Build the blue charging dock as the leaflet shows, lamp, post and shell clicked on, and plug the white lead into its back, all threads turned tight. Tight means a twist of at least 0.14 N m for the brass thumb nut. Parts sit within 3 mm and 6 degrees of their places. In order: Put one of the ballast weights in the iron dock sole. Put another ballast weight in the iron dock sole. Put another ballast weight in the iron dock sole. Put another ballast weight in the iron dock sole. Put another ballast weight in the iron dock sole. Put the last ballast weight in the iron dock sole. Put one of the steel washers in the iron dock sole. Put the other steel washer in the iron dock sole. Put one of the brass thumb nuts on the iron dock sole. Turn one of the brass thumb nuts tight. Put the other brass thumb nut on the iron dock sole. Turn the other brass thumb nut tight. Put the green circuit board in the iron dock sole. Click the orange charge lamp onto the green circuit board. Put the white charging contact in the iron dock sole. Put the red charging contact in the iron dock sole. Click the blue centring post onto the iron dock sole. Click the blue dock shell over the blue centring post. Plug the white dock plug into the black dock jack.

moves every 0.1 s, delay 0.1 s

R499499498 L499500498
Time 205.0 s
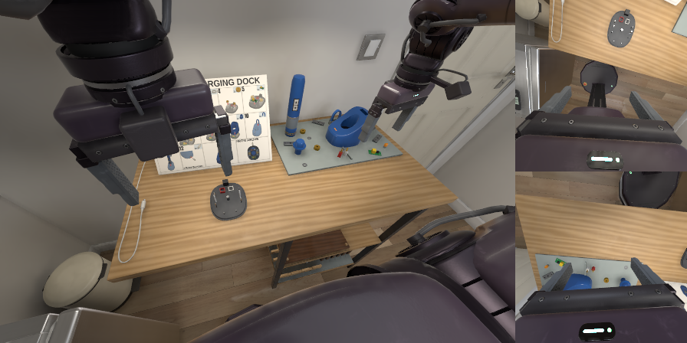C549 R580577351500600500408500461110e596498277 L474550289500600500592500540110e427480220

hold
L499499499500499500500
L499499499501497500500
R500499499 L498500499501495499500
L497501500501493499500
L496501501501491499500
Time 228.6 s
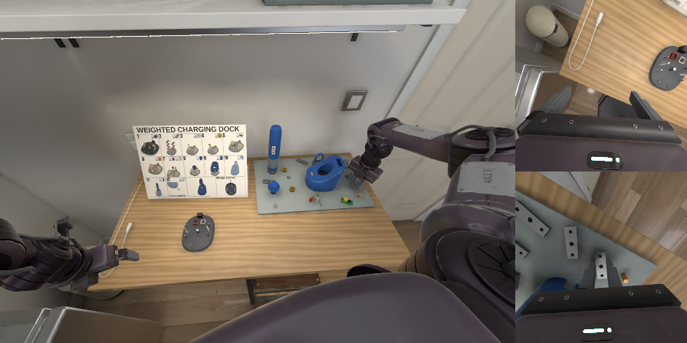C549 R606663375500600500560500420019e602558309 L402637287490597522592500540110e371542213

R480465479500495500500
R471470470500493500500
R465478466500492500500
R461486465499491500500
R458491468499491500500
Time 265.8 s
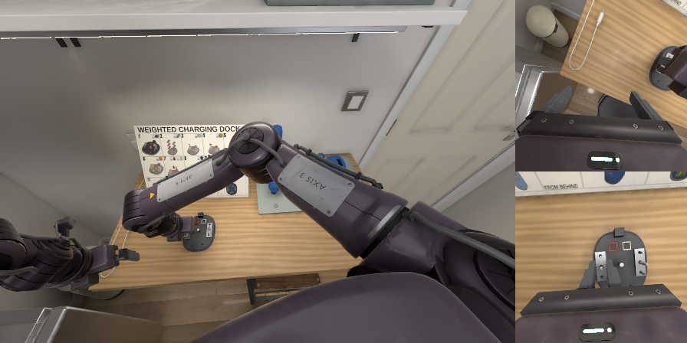C549 R436661324497594534600501507019e501559313 L402638287490597522592500540110e372542213

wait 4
R501499499500500500510
R501499499500500500508
hold
hold
hold
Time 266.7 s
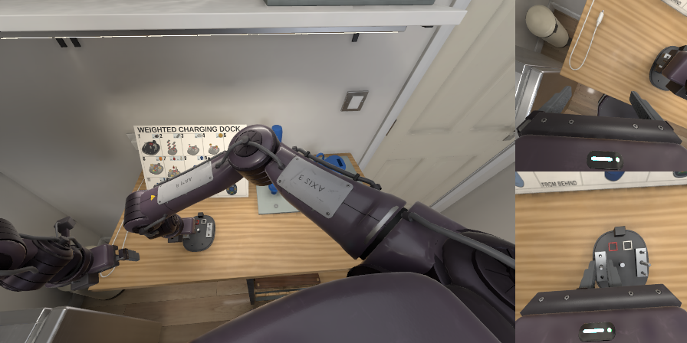C549 R436663324497594534600500507025e501560313 L402638287490597522592500540110e372542213

R502499500
hold
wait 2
R502486499
R504472500
R514469506500501500500
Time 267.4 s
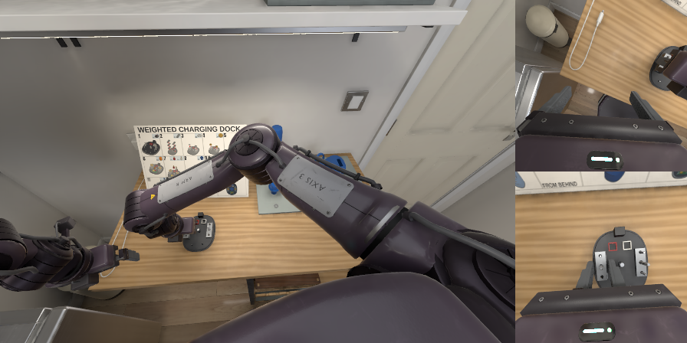C549 R436660324497594534600501507027e502559313 L402638287491597522592500540110e373542213

R526474513
R536480521500501500500
R544485525500502500500
R547489526500502500500
R547492526500502500500
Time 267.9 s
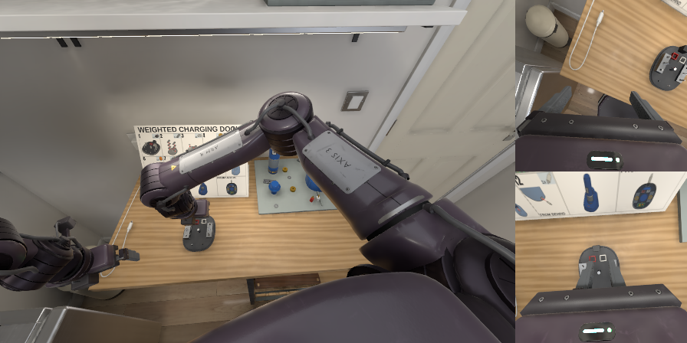C549 R451647333497594534600501505027e517549324 L402638287491597523592500540110e372542214

R547493526500502500500
R548493525500502500500e543491510
R548494525500502500500e542489506
R548496526500502499503
R547496526500502500500
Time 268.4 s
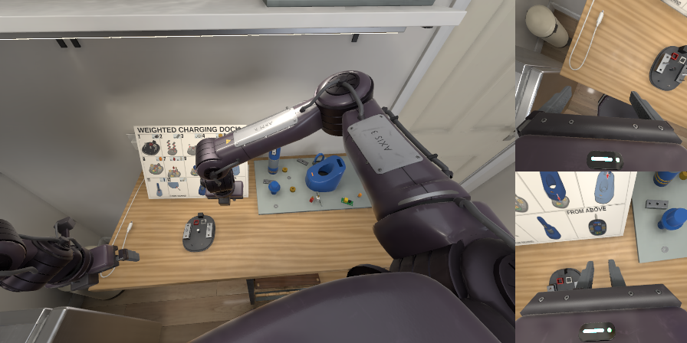C549 R476644347498594534600501502027e542543331 L402638287491597523592500540110e372542213

R548496526500503500500
R548497526
R548497526500502500504
R547496527500503500500e536497491
R546496528500503500500e532497490
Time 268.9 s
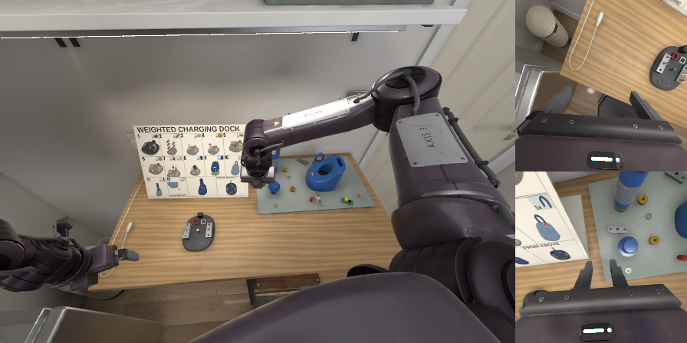C549 R502642362500594534600501497032e567542328 L402637286491597523592500540110e372542213

R544495529500502500500
R544494529500502500500e529508489
R544493531501502500500e526509489
R544493531500502500503
R543493531500503500500
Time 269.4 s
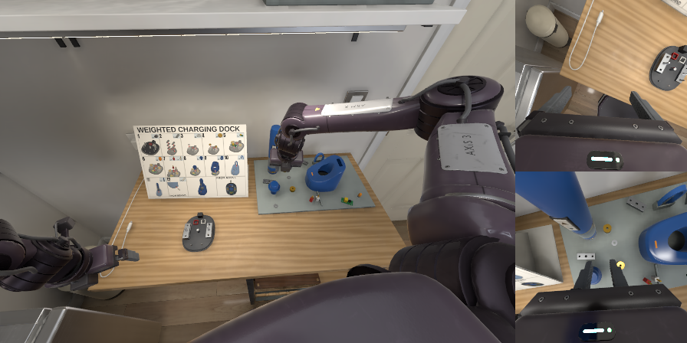C549 R527639379501594534600501493032e585543322 L402637286490597522592500540110e372542213

R542493531
R543494530501503499500
R545496529501504500500
R546499526500504500500
R548502524500504500500
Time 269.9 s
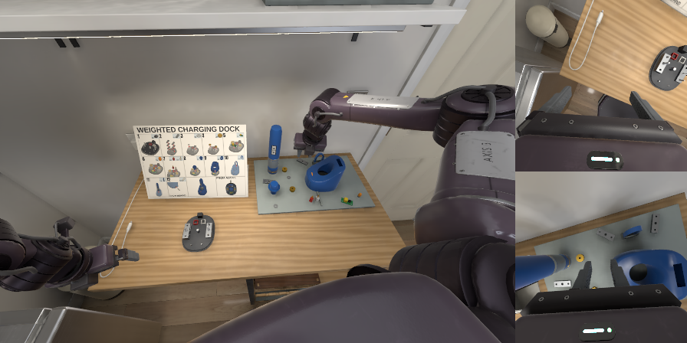C549 R551637396503594534599501488035e592545318 L402637287490597522592500540110e372542213

R548505522501504500500
R548507520501504500500
R548510518500505499500
R547514516500505499500
R542522514501504500500
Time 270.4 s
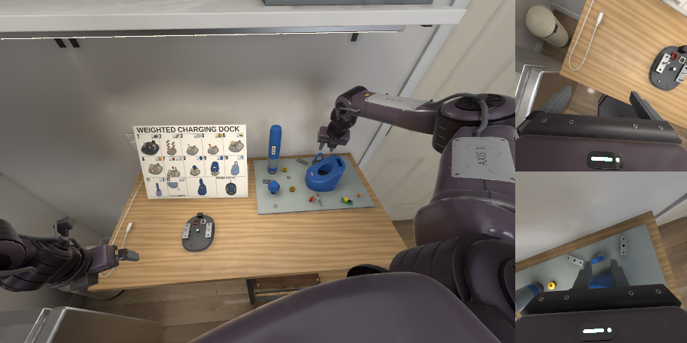C549 R578641409506594533598501479035e592548318 L402637287490597522592500540110e371542213

R537529512501504500500
R523530507
R510527502
R502518500501501500500
R500508498
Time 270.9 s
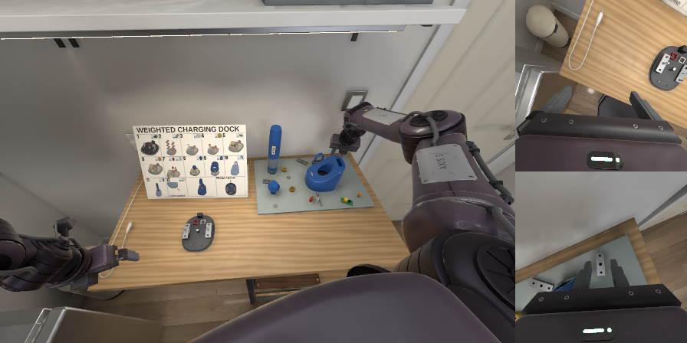C549 R594656415508594533597501475035e584559322 L402637286490597522592500540110e371542212

R499502498
hold
hold
hold
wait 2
R498498496
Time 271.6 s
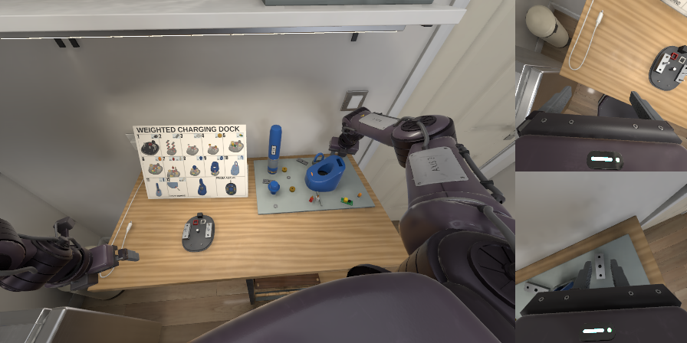C549 R595659415508594533596501474035e583561323 L402637286490597522592500540110e371542213

R497498496
hold
hold
R498506498499500499500
R498513498
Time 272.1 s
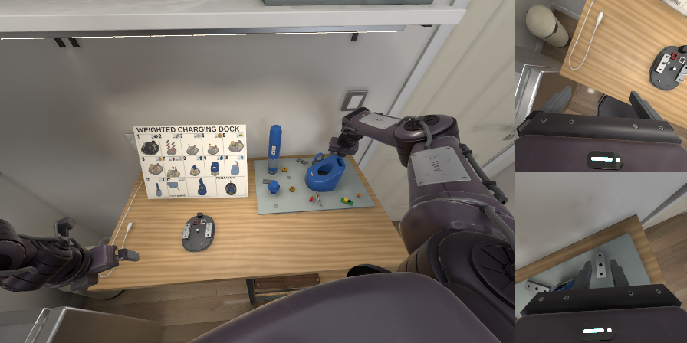C549 R594658415508594534596501474035e584560322 L402637286490597522592500540110e371542213

R499513499
R500509499
R499504498
hold
hold
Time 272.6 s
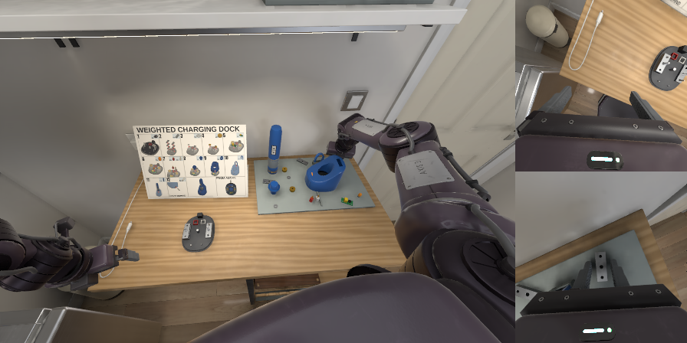C549 R593665415509594532596500474035e579565323 L402637286490597522592500540110e371542212

R500498498500500500465
R500498498
hold
hold
hold
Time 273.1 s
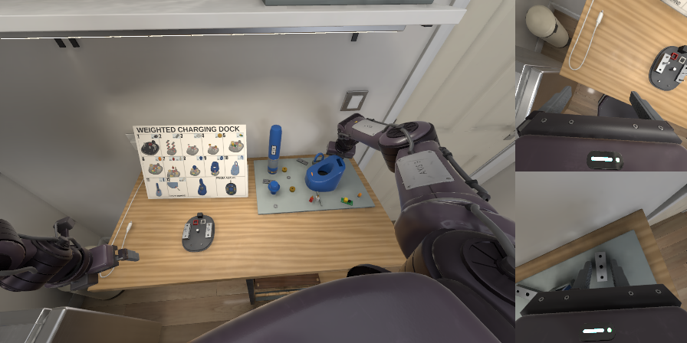C549 R594665415509594532596500474035e579565324 L402637286490597522592500540110e371542213

hold
hold
hold
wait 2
R500493498
R499486498
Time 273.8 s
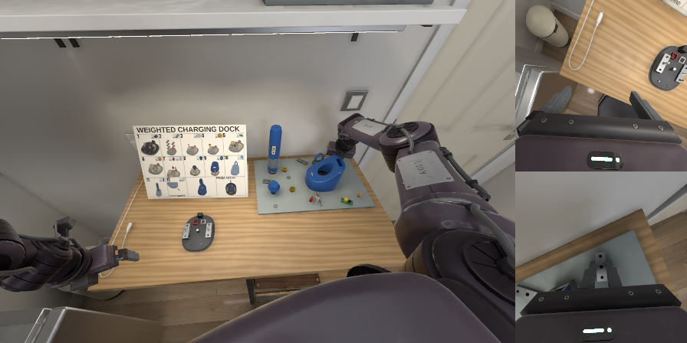C549 R594664415509594532596500474019e579565324 L402637286490597522592500540110e371542213

R495474497
R489463495500499500500
R479459492500498500500
R467462489500498500500
R457470487500498500500
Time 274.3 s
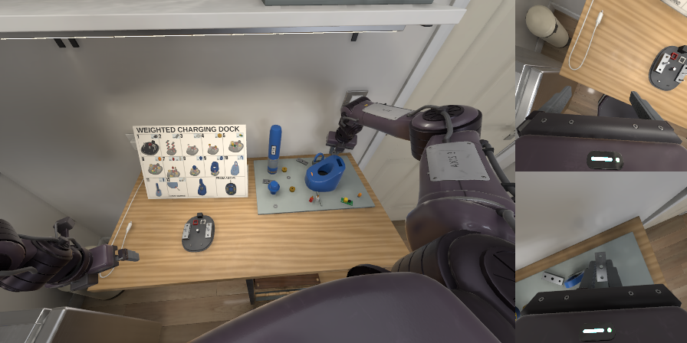C549 R587648413508594533597500475019e587555321 L402637286490597522592500540110e371542213

R452479486500497500500e499486500
R450486484499497500500e494489503
R449490482499497500500e492492504
R450492477500497500500
R453492473500497500500
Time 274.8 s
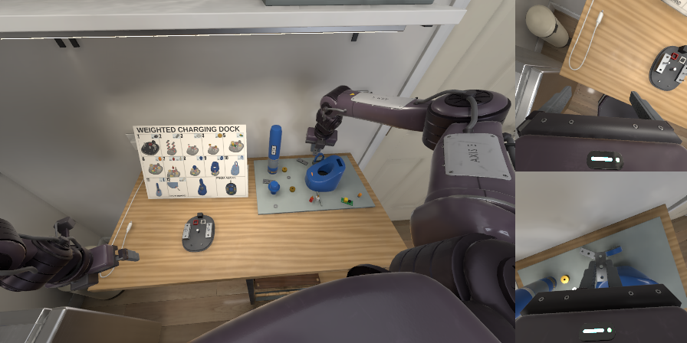C549 R560639405507594533598499481019e589547320 L402638286490597522592500540110e372542213

R457495468500497500500
R459497465500496500500
R461498462500496500500
R463499461500497501500e493496504
R464501460499497501500
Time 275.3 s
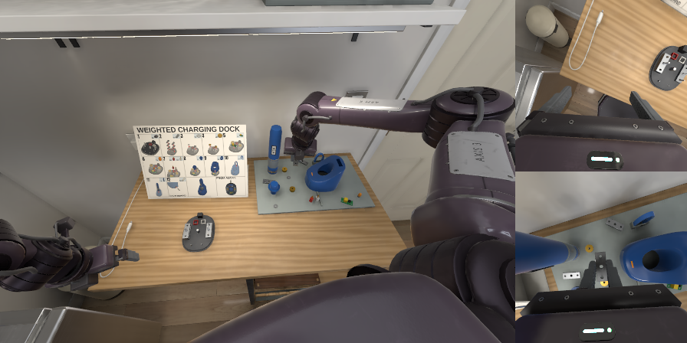C549 R537637387505594534599499487019e589546320 L402637286490597522592500540110e372542213

R463501461499497500500
R461502462500497500500
R460502463500497500500
R459502465500497500500
R458503467500497500500e464498514
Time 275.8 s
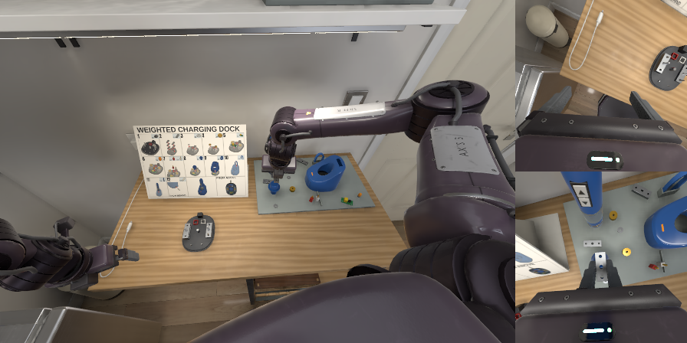C549 R515638366503594534600500493019e581545324 L402637287490597522592500540110e372542213

R456503469499497500500
R456503470500497500500
R456504470500497500500
R456504470500496500500e453501506
R456503470500496500500e448494502
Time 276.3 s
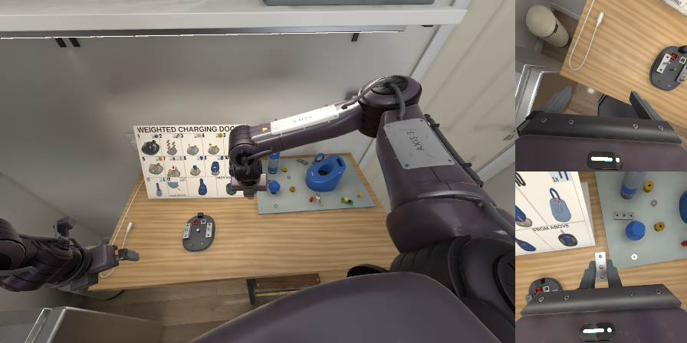C549 R491641349501594534600499499019e560546330 L402637287490597522592500540110e372542213

R457503470500497500500e447494498
R457504469500497501500e448495494
R457505469500497501500e448497490
R459508470500497500500e452505488
R462513472500497500500e458513487
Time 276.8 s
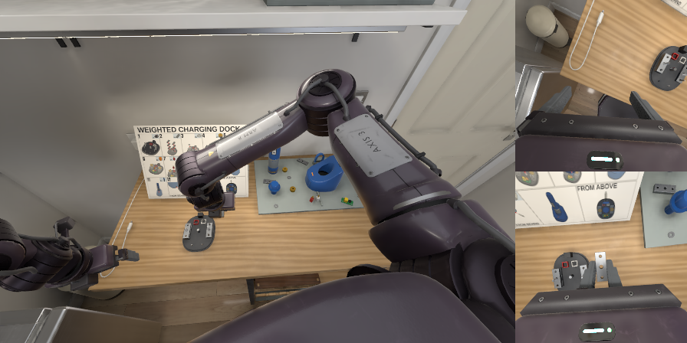C549 R466644333499594534600499505019e531543329 L402638287490597523592500540110e372542213

R472518480e467515488
R485520488500499501500
R495515494
R500508498
R502503500
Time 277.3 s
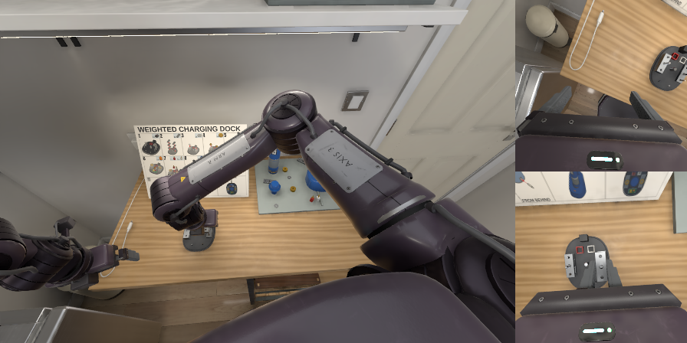C549 R455653325498594534600499507019e516550323 L402637287490597522592500540110e373542213

hold
hold
R501499499
hold
hold
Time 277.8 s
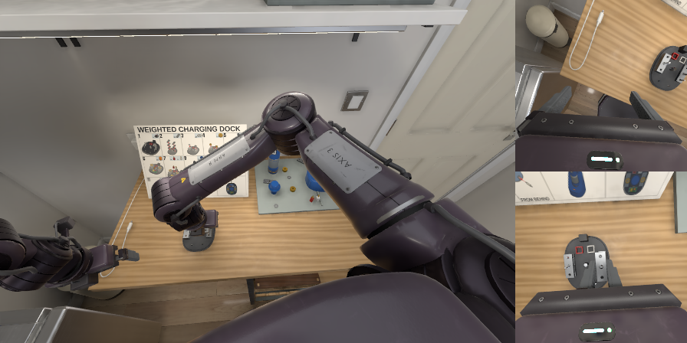C549 R455653325498594534600500507019e516550323 L402637287491597523592500540110e372542213

R503500500
R504500501
hold
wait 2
R501500499500499500500
R501502499
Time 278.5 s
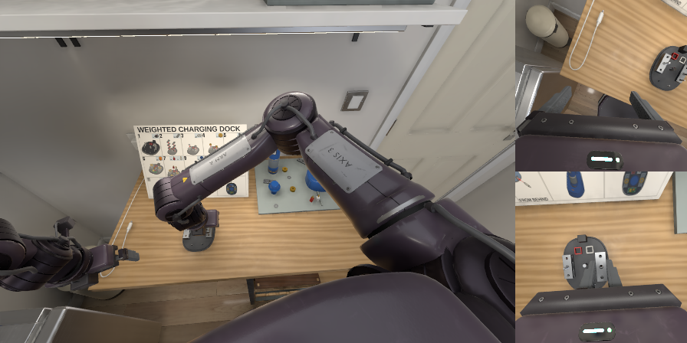C549 R456654326498594534600500507019e517550324 L402637287490597523592500540110e372542213

R501504500499499500500
R501505500
R501505499
R501503499
hold
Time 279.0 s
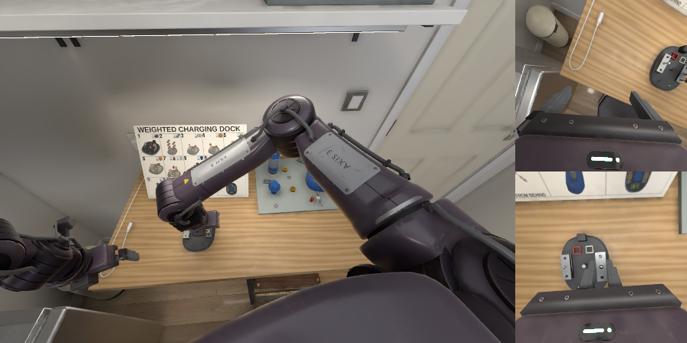C549 R455656326498594533600499509019e516552324 L402637287490597522592500540110e372542213

hold
R502503499
R502507499
R501510499
R501511499
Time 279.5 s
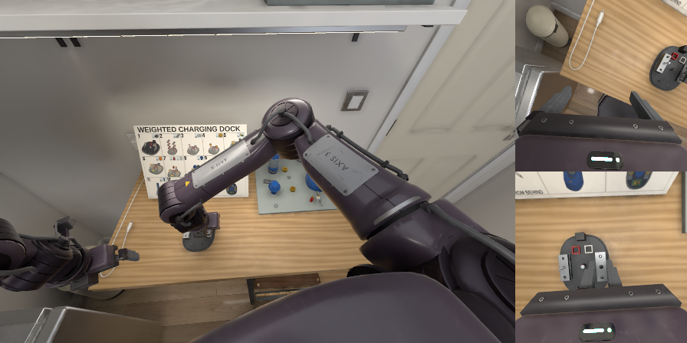C549 R455659326498594533600500509019e516553324 L402637287490597523592500540110e372542213

R501509499
R501505500
R502501500
hold
hold
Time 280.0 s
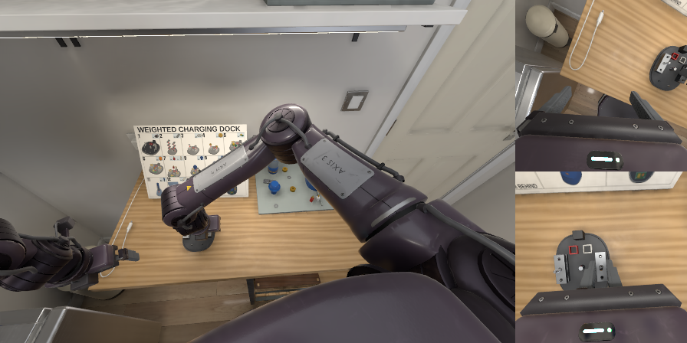C549 R455662326497594533600500509019e515556323 L402637287490597523592500540110e372542213

hold
R501500500500500500510
R501500500500500500508
hold
hold
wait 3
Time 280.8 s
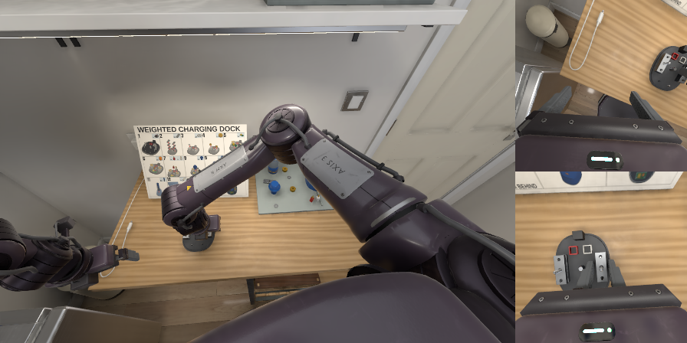C549 R455663326498594533600499509027e515556323 L402637287491597522592500540110e372542213

hold
R502484499
R503471500
R511469506501501500500
R523472513501503500500
R534478521501506500500e528481510
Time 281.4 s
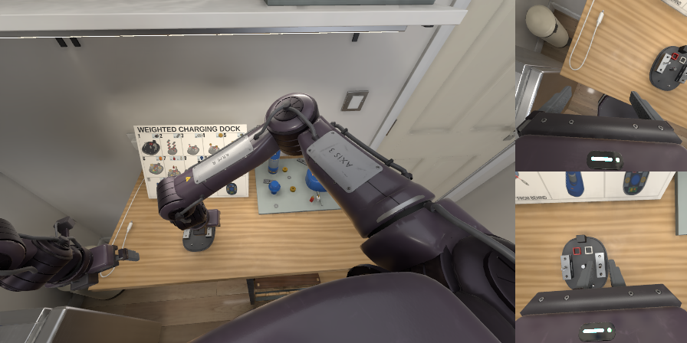C549 R457653327498594534600500508027e519550325 L402637287491597523592500540110e372542213

R541485526501507500503
R544489529502507500500
R545492529502507500507
R544493529502508500500
R544495529502508500515
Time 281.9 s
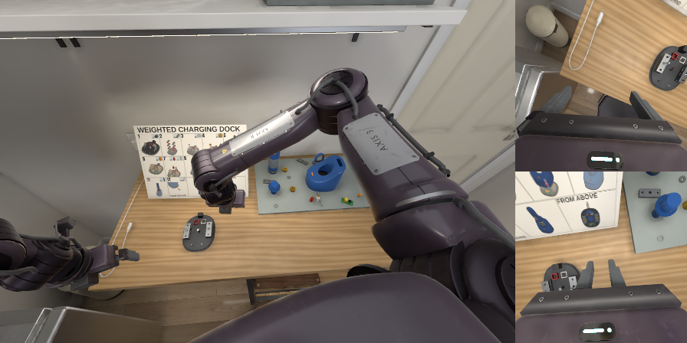C549 R478645341502593536600500496027e539543330 L402638287490597522592500540110e372542213

R544496530502508499500e534494500
R544498530502508499507
R544498531502508500500
R544498530502508500507
R544498530502508499500
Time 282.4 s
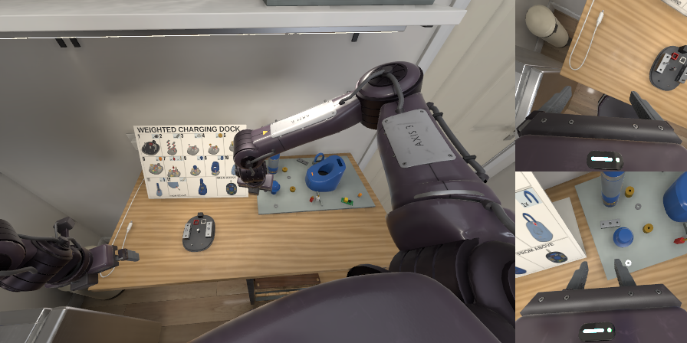C549 R502643358508592539598500480049e560540330 L402638287491597523592500540110e372542213

R544498530502508499506
R544497530502508500500
R543497529502507500505e528510492
R543499530502508499500e522511493
R542500532502508499504
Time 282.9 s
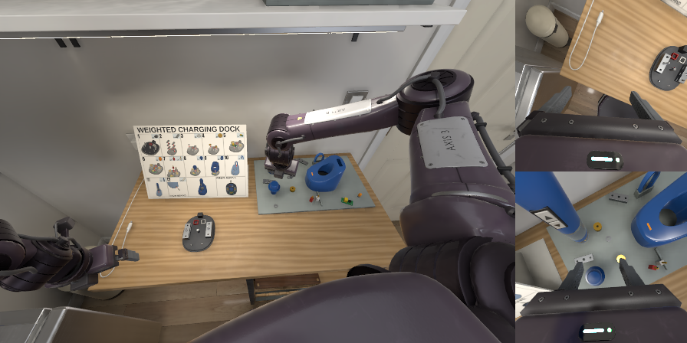C549 R526642375514590540594500466067e577543325 L402637287490597523592500540110e372542213

R539502535502508499500
R535504537502509499500
R530506540502509499500
R525509543502508499500
R522514543502508499500e474521512
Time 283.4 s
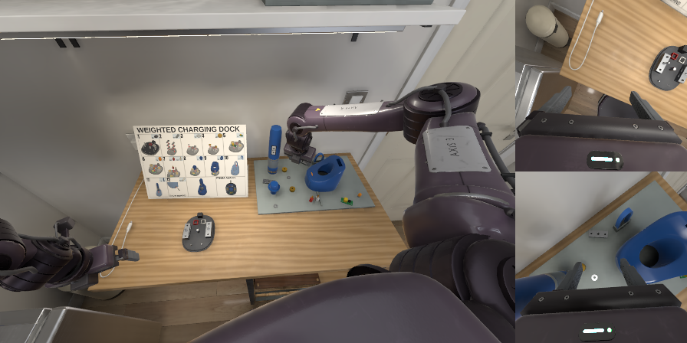C549 R547645396523589540587500451071e580547325 L402637287490597522592500540110e371542213

R519519539502508499500
R513522527501506500500
R506521514501503500500
R501515505
R499508500
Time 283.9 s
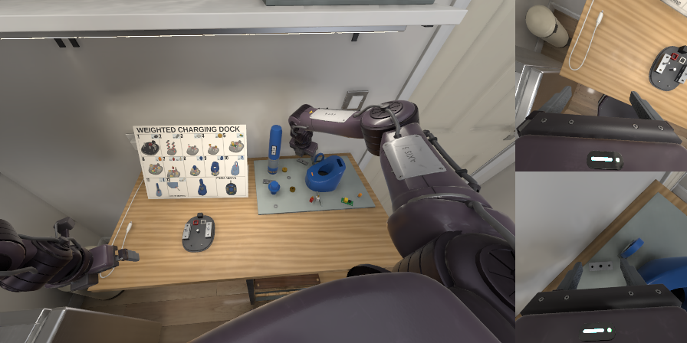C549 R556656414529588538580499440071e566558329 L402638286490597522592500540110e372542212

R499503498
R500500498
hold
hold
hold
hold
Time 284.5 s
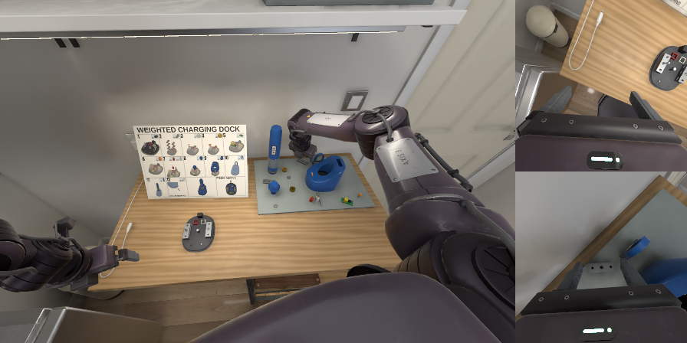C549 R556658414529588538580500441071e565560329 L402638286490597522592500540110e372542213

R499498498
R499498497
hold
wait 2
R501507499500501500500
R501515499
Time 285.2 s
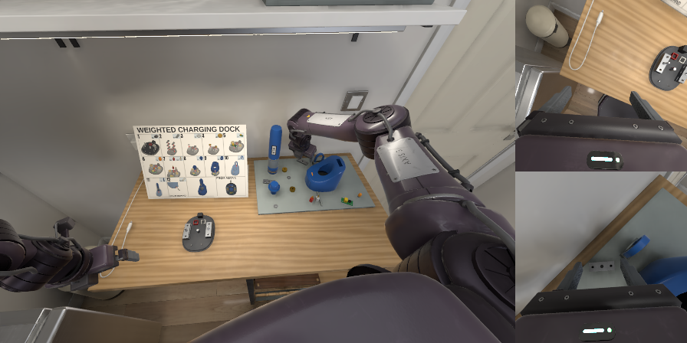C549 R555658414529588538580500441071e565559329 L402638286490597522592500540110e372542213

R500515498501501500500
R500510498
R501505498
hold
hold
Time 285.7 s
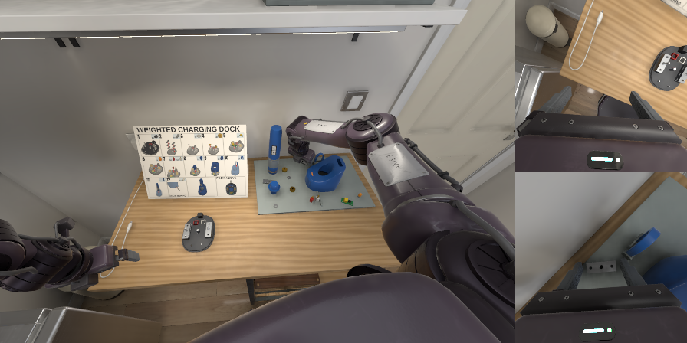C549 R556664414529588538579500439071e562564329 L402638286490597522592500540110e372542212

R500499498500500500460
R500499499500500500460
R500499498500500500460
hold
R501499498500500500460
R501499499500500500490
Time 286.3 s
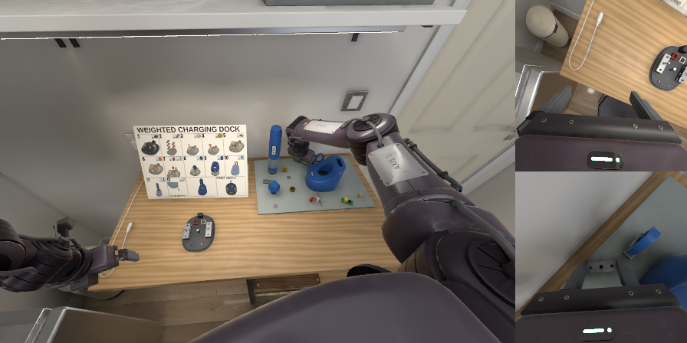C549 R555665414529588538579500439056e562564329 L402638286490597522592500540110e372542213

R500499499500500500490
R500499498500499500490
hold
hold
hold
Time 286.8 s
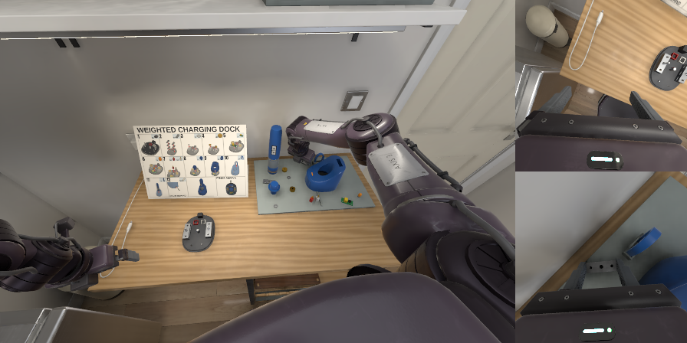C549 R555665414529588539580500440056e562564329 L402638286490597522592500540110e372542213

hold
R501494498
R500487497
R497476492500496501500
R493468483500491500500
R488470474500487500500
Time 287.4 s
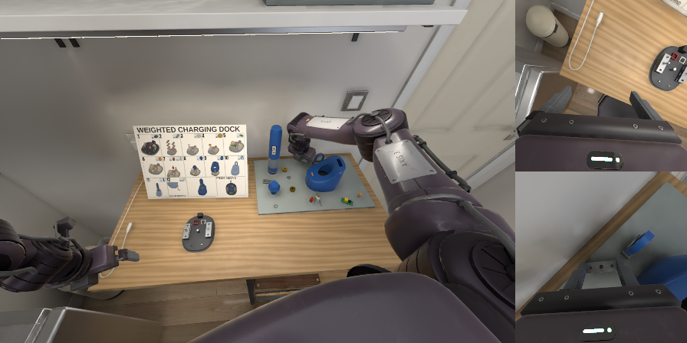C549 R555659413528588539582500442056e567560328 L402638286490597522592500540110e372542212

R484477468500484500500
R483483466500482500500
R481487467500481500500
R478490468500481500500
R475490470500481500500
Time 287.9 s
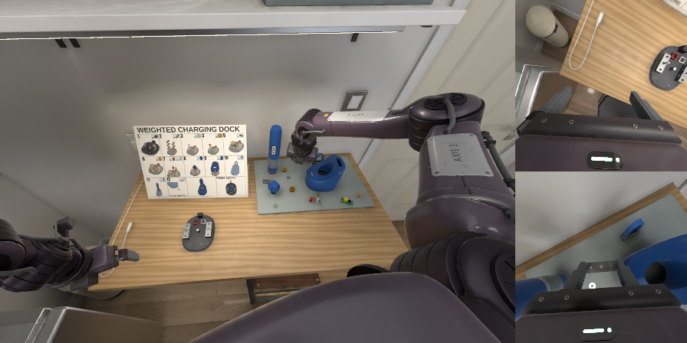C549 R546647397515587546595500470056e586549322 L402637286490597522592500540110e371542213

R472491472500482500500
R469492473500482500500
R466493475500482500500
R464494477500481500500
R462495478499481501500
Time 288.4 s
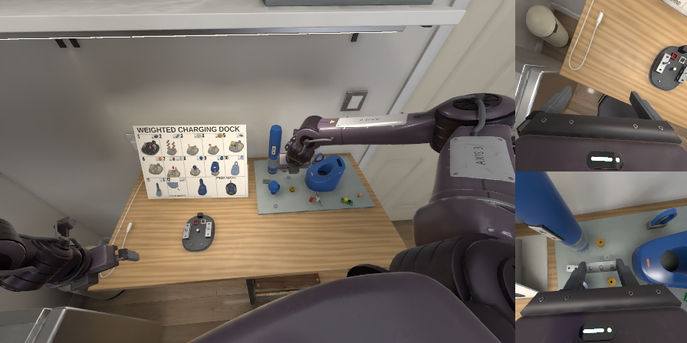C549 R529643382498587549600500505056e592548318 L402638287490597522592500540110e371542213

R460495478500482501500
R459496478500482500500
R459497478500481500500
R460497478500481500500
R461498477500482500500e480496510
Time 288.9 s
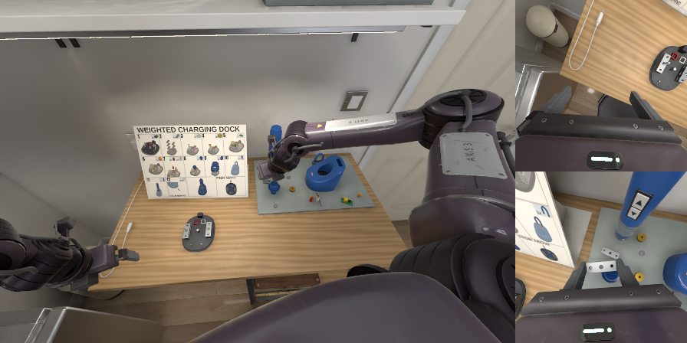C549 R507641370481588544592500540056e587547321 L402638287490597522592500540110e372542213

R461499477500482501500e479496510
R462499477500481501500
R463500475500481500500
R463500475500482500500
R463501474500482500500
